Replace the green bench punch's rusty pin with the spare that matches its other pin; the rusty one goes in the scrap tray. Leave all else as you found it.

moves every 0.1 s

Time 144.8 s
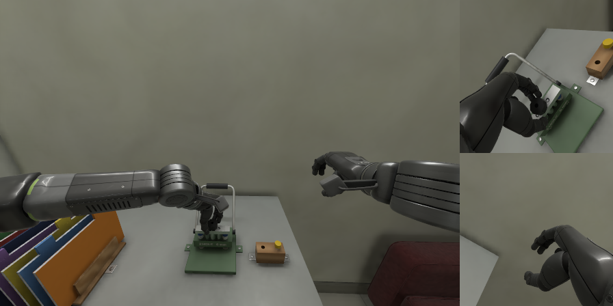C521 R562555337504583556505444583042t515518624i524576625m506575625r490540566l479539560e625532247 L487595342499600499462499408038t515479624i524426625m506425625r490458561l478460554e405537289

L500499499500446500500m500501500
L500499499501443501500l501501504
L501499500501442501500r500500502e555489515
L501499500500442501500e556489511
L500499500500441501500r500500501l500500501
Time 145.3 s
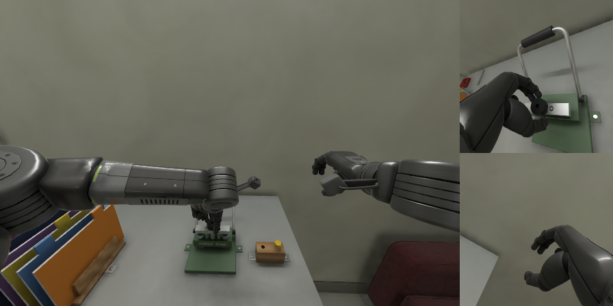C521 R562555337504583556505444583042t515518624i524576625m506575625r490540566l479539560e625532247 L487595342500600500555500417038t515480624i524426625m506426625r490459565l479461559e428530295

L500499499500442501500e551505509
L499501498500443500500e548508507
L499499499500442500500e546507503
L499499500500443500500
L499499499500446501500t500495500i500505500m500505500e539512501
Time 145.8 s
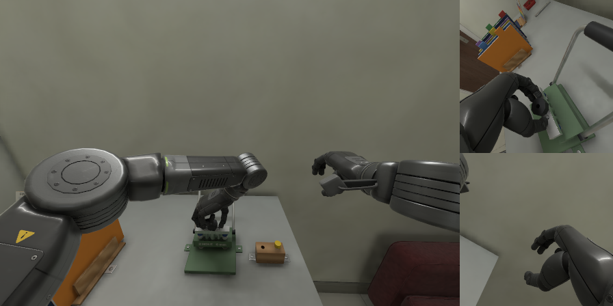C521 R562555337504583556505444583042t515518624i524576625m506575625r490540566l479539560e625532247 L487595342500600499600500504038t515480624i524426625m506426625r490459566l478461560e451534298

L498500499500453501500e537505497
L499498499501458501500m500505500e537499493
L500498499501471500500t500496500i500505500m500505500e528500494
L500497500t501499500i500501500m500501500
L498499499500513499500t502484496i499507498m500507497r500500499l501500499e495495500
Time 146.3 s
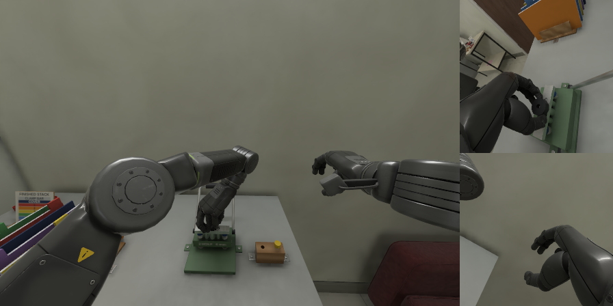C521 R562555337504583556505444583042t515518624i524576625m506575625r490540566l479539560e625532246 L487595342499600500580501560028t514475625i524431626m506432626r490459566l478461560e465535295

L498500498499537499500t504466486i497517494m499516492r500500497l501500497e476490501
L498499498499553499500t507452473i497525490m499523488e463492505
L499498499500558499500t506452473i497525490r500500497e460491503
L499498499500558499500i497527489m498523489r500500497l501499497
L499498500500557499500t507455476i495525491m496522490
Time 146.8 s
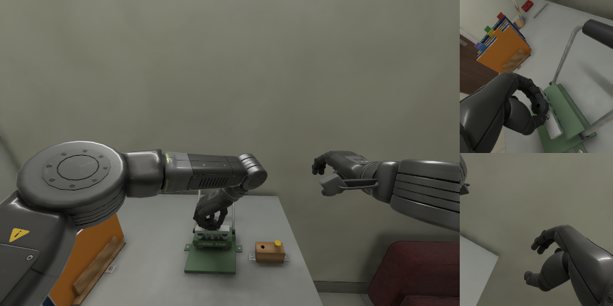C521 R562555337504583556505444583042t515518624i524576625m506575625r490540566l479539560e625532247 L487595342499600499600501491023t514471624i525433625m509434624r490459563l479461557e448529296

L499498499500558500500t507461481i495521493m498519492r500500497e459483491
L499498499500557499500t507468487i494517495m503514495r500499497l500500498
L499498500500557499500t505476492i497515496m504508497l500500498e451493489
L501499500499558499500t503485495i496511497m502506498r500499497l500500498
L502499500499557499500t501490498i497508498m501503499l500499498
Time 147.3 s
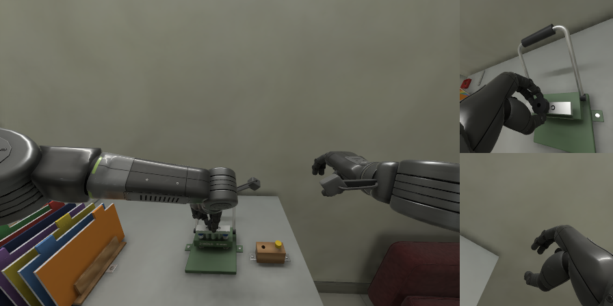C521 R562555337504583556505444583042t515518624i524576625m506575625r490540566l479539560e626532247 L487595342498600499536500407023t515471624i525432625m505435625r490459558l479460553e425525291

L501499499499558499500t501494498i497506498m501502499r500499498e447515488
L501499498499555498500t501492498i498508498m501503499
L501499497499550499500t502487496i498510497m501506497r500499499l500499500
L501499498499546499500t503479493i498515496m500511496e472523495
L501499497499544499500t505467486i498521493m500517492
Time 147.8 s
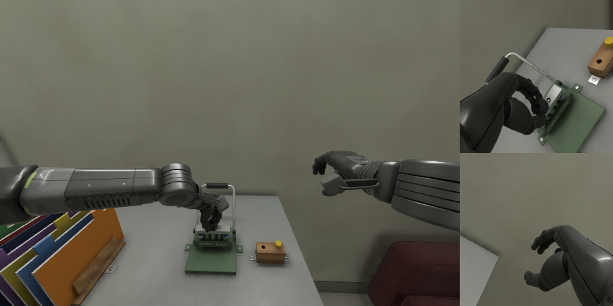C521 R562555337504583556505444583042t515518624i524576625m506575625r490540566l479539560e626532246 L487595342498600500454499411025t514472624i523431625m506433625r490458556l478459551e404534286

L501499497499543498500t506462482i497524492m500520491
L501499497499534498500t503480493i499512497m500510496e493533507
L501498497499518499500t501501500i500499500m499500500
Lt501502500i500498500m499499500
L501499496498500500500t501502500i499498500m500498500
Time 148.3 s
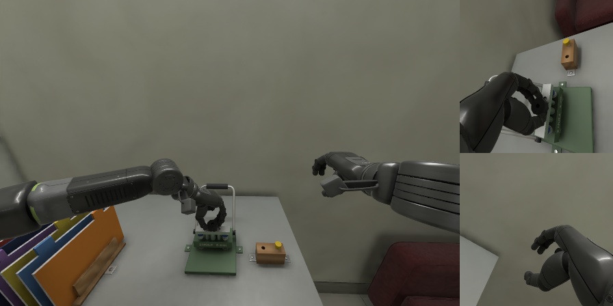C521 R562555337504583556505444583042t515518624i524576625m506575625r490540566l479539560e626532246 L487595342499600501415500447027t513473624i524430625m505432625r490457556l478459551e400545288

Lt501502500i499498500m500498500
Lt501502500i500497500m500498500
Lt500504500i500497500m500497499
Lt500503500i500499500
hold
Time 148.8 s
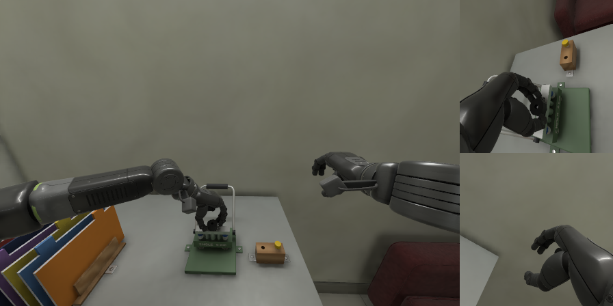C521 R562555337504583556505444583042t515518624i524576625m506575625r490540566l479539560e625533247 L487596342499600499415499447035t514477624i523427625m505427625r490457556l478459551e400545289

L500500500t500502500m501499500r500502502l500501501
L500501500t501502501i501500500r500502506l500501503
Lr500500505
Lr500501503l501502506
Lr500500502l501501504
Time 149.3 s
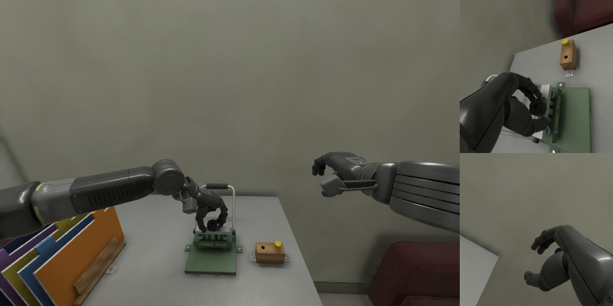C521 R562555337504583556505444583042t515518624i524576625m506575625r490540566l479539560e625533247 L487596342499600499415499447037t515479625i524427625m506427625r490459561l478460555e401545289

Lr500500502l500500503
L499499499500498500500r500500502l500500502
L499499499500484500500r500500502
L500499498500469500500r500500502
L501498498501459500500r500500502l501500501
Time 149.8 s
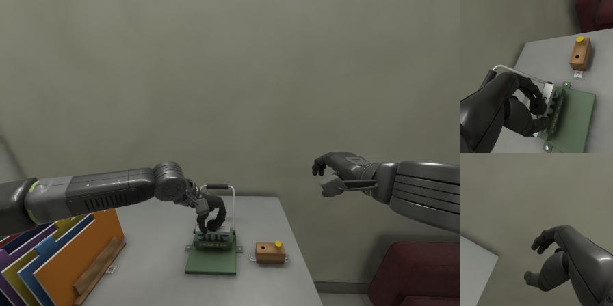C521 R562555337504583556505444583042t515518624i524576625m506575625r490540566l479539560e626533247 L487596342499600499433498425037t515479625i524427625m506427625r490459565l478461559e401542288

L501498498501456500500e514485504
L501499499501454500500
L500499500500450500500
L500499500500445501500
L501498500501442501500e551486515
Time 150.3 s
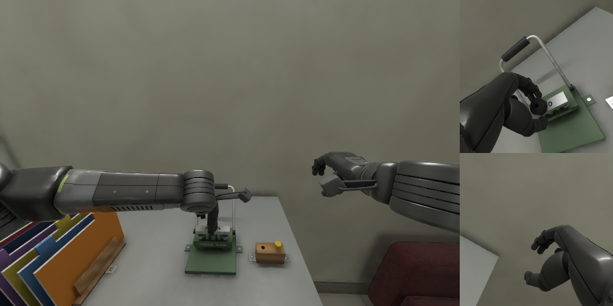C521 R562555337504583556505444583042t515518624i524576625m506575625r490540566l479539560e625532247 L487596342499600499514499401038t515479625i524427625m506426625r490459566l479461560e414534292

L501499499501442501500e556487513
L500499499500442501500e557490510
L500498499500442500500
L500499499500442500500
L500499499500442500500e547511507
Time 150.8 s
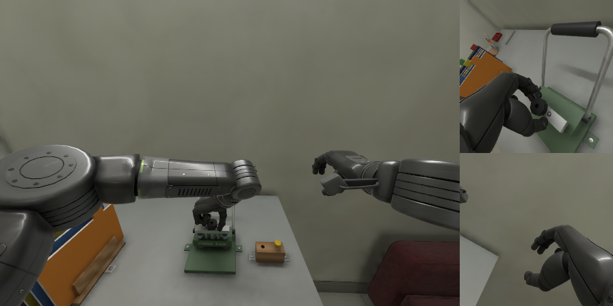C521 R562555337504583556505444583042t515518624i524576625m506575625r490540566l479539560e625532246 L487595342500600499592500460038t515479625i524427625m506426625r490459566l479461560e439532297

L499500499500442501500e546509504
L499499499500444501500t500497500i500502500m500501501
L499500499500447501500t500494500i500505500m500504501e538512500
L499500500500453500500e536504495
L499498500501461500500t500494500i500505500m500506500e536497492
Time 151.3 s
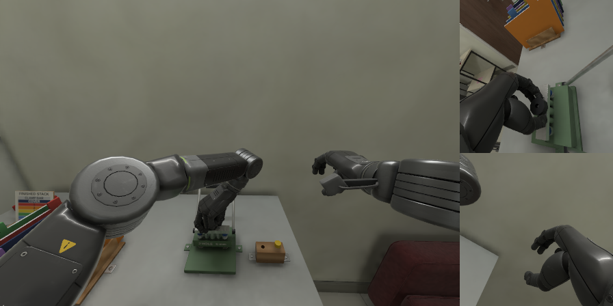C521 R562555337504583556505444583042t515518624i524576625m506575625r490540566l479539560e625532246 L487596342499600499588502548029t515475625i524431626m506430626r490459566l479461560e459536297

L499497499501476500500t500499500i500502500m500503500
L499498499501497500500t503478493i498510497m500510496r500500499l500500499
L498499499500523499500t506461482i497520493m499518491r500500497l500500497e487492500
L498499498499544499500t507457478i497523491m499519490e472489502
L498499498499555499500t506461481i497521492m499517492r500500497e461492504
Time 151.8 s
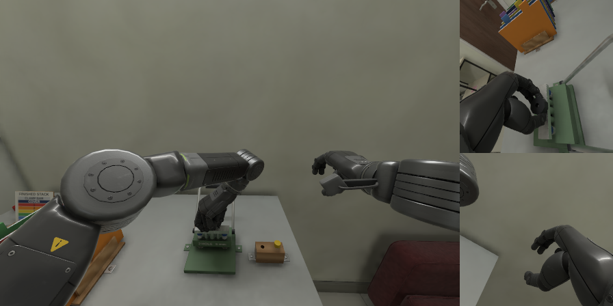C521 R561555337504583556505444583042t515518624i524576625m506575625r490540566l479539560e625532246 L487596342499600499597501523022t515471624i524432625m506435624r490459563l479461557e459533296

L499498499500558499500t505461481i497522492m500517493r500500497l501499497
L499498499500558499500t505464484i497521493m500516494
L499498499500558499500t504467486i498520494m500514495r500500497
L499498500500557499500t503472489i498516496m500512496r500500497l500500498
L500498499500557499500t502477492i499514496m500509496l500500498
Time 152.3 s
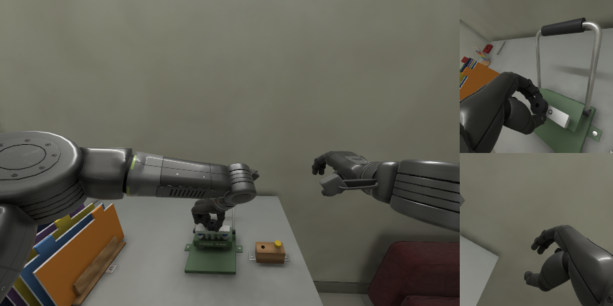C521 R562555337504583556505444583042t515518624i524576625m506575625r490540566l479539560e625532247 L487596342499600499578500437023t515471624i523432625m506434625r491459559l479460554e438526294

L500498499500557499500t502482494i499511497m500507497r499499497l500500498e450498490
L500499499499558499500t501486496i499510498m500506498l500499498
L500499499499557499500t502487496i499509498m500505498e450509488
L501499498500556499500t502483495i499512497m500508498r500499499l500499499
L501499498500553499500t503479493i498513496m500509497r500498499
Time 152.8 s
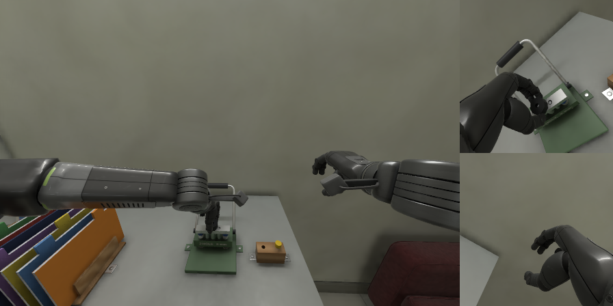C521 R562555337504583556505444583042t515518624i524576625m506575625r490540566l479539560e626532246 L487596342498600500480500402024t513471624i524431625m506433625r490458556l478459551e413529289

L501499498499549499500t504475492i498516496m500511496e468521493
L501499498499546499500t505474491i498516495m500512495
L501499498499544499500
L502499497498541499500t505476492m500511496e489536506
L502498497498528499500t505477492i498514496
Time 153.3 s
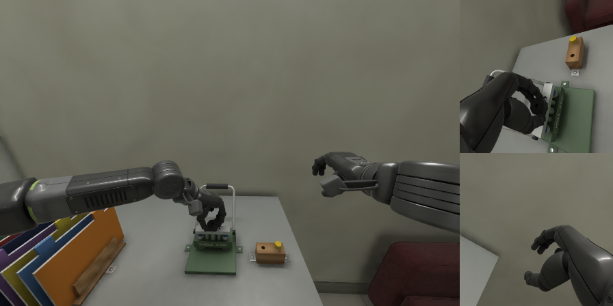C521 R562555337504583556505444583042t515518624i524576625m506575625r490540566l479539560e626532246 L487596342499600501418499443023t513472624i524432625m506434625r490457556l478459551e401542287

hold
Lt505478493m500509497
L501498496499500500500i498513497
Lt504479493m500508497
Lt504480494i498513497
Lt502489497i499507498m500505498
L501498497498498500500t500499500i500501500m500501500
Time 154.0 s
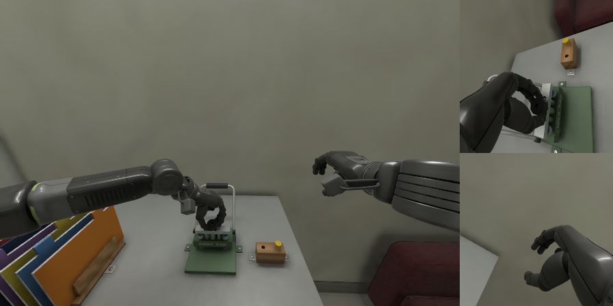C521 R562555337504583556505444583042t515518624i524576625m506575625r490540566l479539560e626532246 L487596342499600501415500447024t514472624i524432626m506433625r490457556l478459551e400545288

Lt500501500i500499500m500499500
Lt500501500i500498500m500499500
L500499497499493500500t501501500i500498500m500498500
L500500498499478500500t501502500i500497500m500498500
L500500499499465500500t501507500i500496500m500495500r500501502l500501502
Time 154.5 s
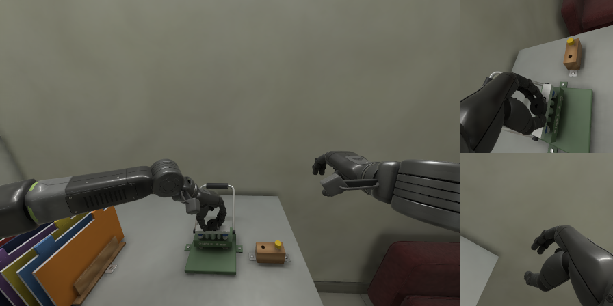C521 R562555337504583556505444583042t515518624i524576625m506575625r490540566l479539560e626532246 L487596342499600500423499436030t513475625i524429626m506430626r490457556l478459551e401542288

L500500499500458500500t501506499i500498499m500495499r500502506l500502505e514483503
L500500499500454500500t501504500r500501504l500501504e518489507
L500500499500451500500m501500500r500503504
L501498499500447500500m500501500r500502504l501500502
L501498499501444501500
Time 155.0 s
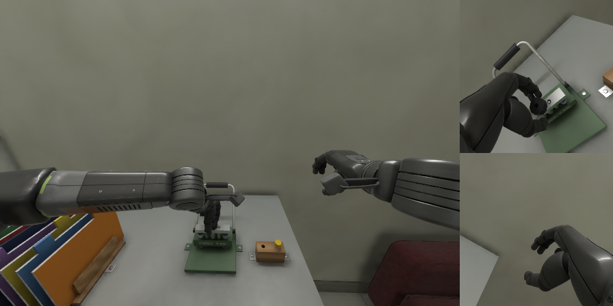C521 R562554337504583556505444583042t515518624i524576625m506575625r490540566l479539560e625532246 L487595342500600499493499400039t514480625i524427625m506426625r490460562l478460556e411534290

L501498499501442501500m500501500l500500502e554487515
L500499500500443501500r500500502l500500502e557488512
L500499500500443501500
L499500499500442501500r500499501e553502509
L499500499500443501500r500499501l501500501
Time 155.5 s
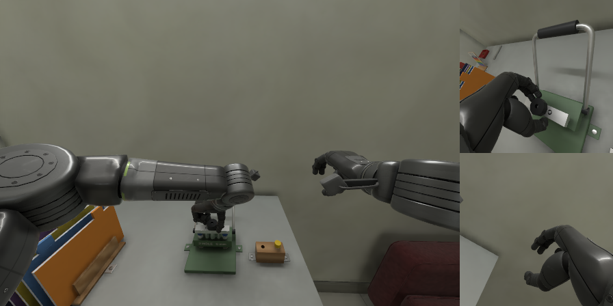C521 R562555337504583556505444583042t515518624i524576625m506575625r490540566l479539560e625532246 L487596342499600500580500440038t515480625i524427625m506427625r490461565l478460558e437531296

L499499499500443500500e547509505
L500499499500443500500
L499498499500445500500t500495500i500503501m500504500l500501501e538514503
L498500499500449501500t500494500i500504501m500505500e538509499
L498499500501454501500i500504500m500505500e539501494
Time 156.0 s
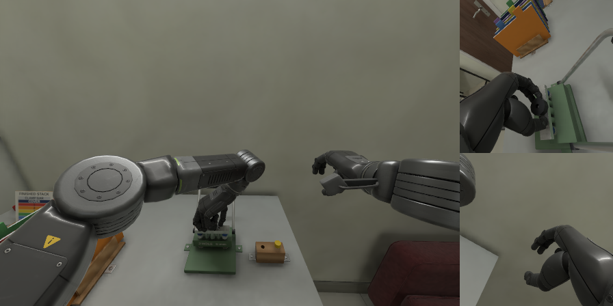C521 R562555337504583556505444583042t515518624i524576625m506575625r490540566l479539560e625532246 L487596342499600499595501533032t515477625i524429626m506430625r490460566l479461560e457536297

L500498500501469500500t500495500i500506500m500505500e529499493
L500497499501488499500t501496499i499503499m500501499
L499500498499516499500t503479493i498511497m499509496r500500498l500499498e493495501
L498500498499539499500t504466486i497517494m499516493r500500497l501500497e475492503
L499499498500553499500t504464484i498519493m499516493e463492504
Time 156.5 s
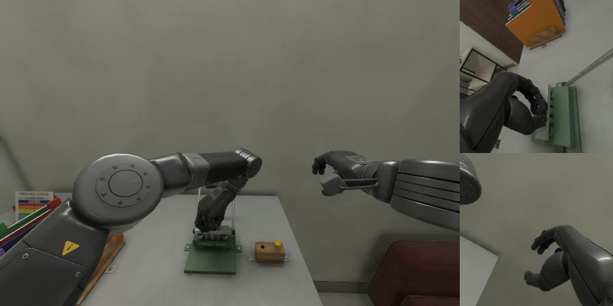C521 R562555337504583556505444583042t515518624i524576625m506575625r490540566l479539560e625532246 L487596342499600499593501536024t516473624i523433625m506434624r490460564l479461558e459534296

L499498499500557499500t504461482i498521493m500516493r500500497l501499497
L499498499500557499500t504458479i497523492m500518492r500500497l501500497
L499498499500556500500t505457477i497524491m500519491
L499498499500556499500t504460480i497523492m499518492r500500497l500500498
L499498499500557499500t503466484i498520493m499515493l500500498
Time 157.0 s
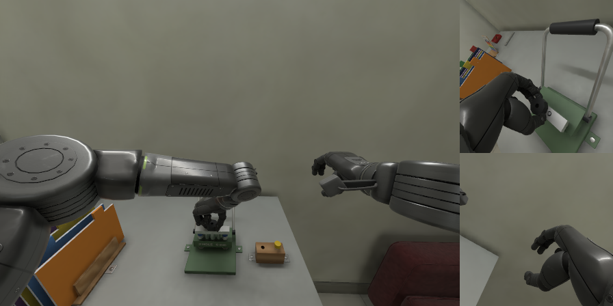C521 R562555337504583556505444583042t515518624i524576625m506575625r490540566l479539560e625532247 L487596343499600499580500441023t515471624i524433625m506434624r490460560l479461554e439527295

L499498499500557499500t503470488i497516495m500513495r500499497l500500498
L499498499500557500500t502475491i498514496m501510496l500499498
L499498499499558499500t500478492i499513496m501509497e446511488
L500499499499556499500t498479493m500508497r499499498
L501498498499553499500t497479493l500499499
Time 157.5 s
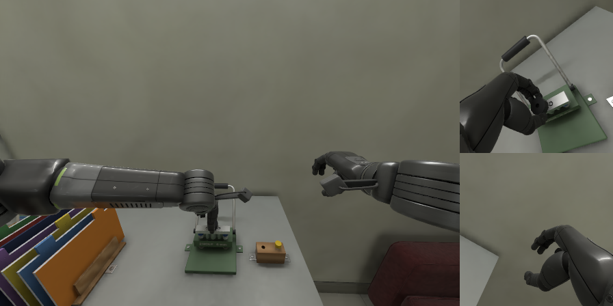C521 R562555337504583556505444583042t515518624i524576625m506575625r490540566l479539560e626532247 L487596342499600499503499400024t517472624i524432625m506434624r491459558l479460552e413530290

L501498498500550499500m500508497r499499499e467519491
L501498498500546499500t498475491i498515495m500509496r500498499l500499499
L501498497500544499500t498471489i498518495m500511496
L502498497499544499500t498468486i498521493m500513494e488533504
L502498497499534499500t497466485i498523492m501514494
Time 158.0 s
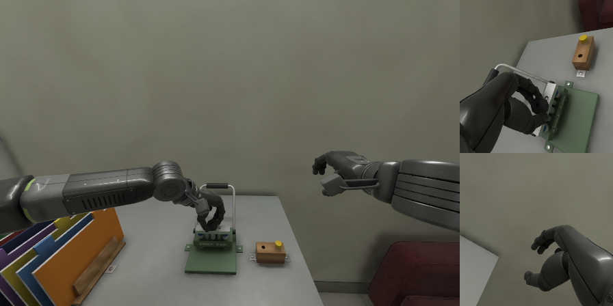C521 R562555337504583556505444583042t515518624i524576625m506575625r490540566l479539560e626532246 L486596342499600500430499429023t519471624i523430625m505435624r490457556l478458551e401542287

L502498496499518499500t495467485m501513494
Lt493468485m501511495
Lt491470487i498522493m501510496
Lt490472488i499519494m501508496
Lt494481494i500513497m501506498
Lt498494498i500504499m500502499
Lt500501500i500499500m500500499
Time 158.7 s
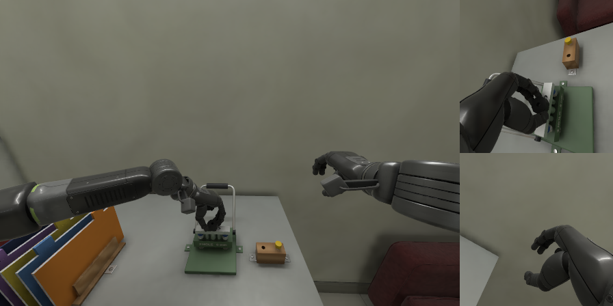C521 R562555337504583556505444583042t515518624i524576625m506575625r490540566l479539560e626532246 L486596343500600500416500446023t520471624i523429626m505436624r490457556l478458551e400546288

Lt500501500m500499500
L503499495t500502500i500499500m500498500
Lt500502500i500499500m500498500
Lt499507500i500495500m501495500r500501502l500501501
Lt497506500m501494500r500502504l500501504
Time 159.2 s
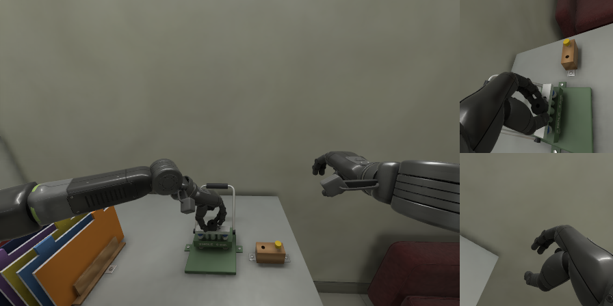C521 R562555337504583556505444583042t515518624i524576625m506575625r490540566l479539560e626532246 L487596343500600500415500447032t520475624i523426626m505431625r490457556l478458551e400546288

Lt496505500i501498500m502495500r500501503l500501503
Lt496502500i501502499r500501506l501501505
L499497499t497505500i501500499m501496500r500501505l500500503
L500486499t498506501i500497500m500495501r500500504l500500503
L499473499t499504500i500497500m500497500r500500502l500500502
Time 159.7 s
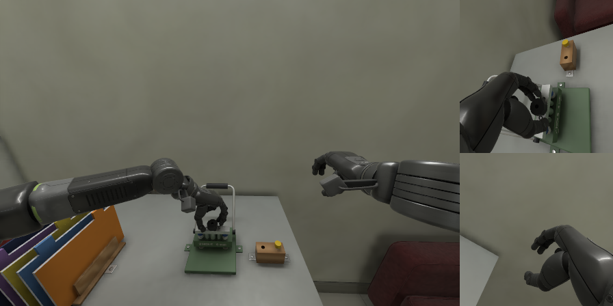C521 R562555337504583556505444583042t515518624i524576625m506575625r490540566l479539560e625532246 L487594342500600499415499447044t516483624i524423625m507424625r490459563l478460557e400545288

L495463497502496499500t500507500i500493500m500493500r500500502
L489462494505492498500t500506500i500494500m500494500
L484468491508488496500l501500501
L481477489508486495500t500503500r500500501
L479483489508485494500m500499500
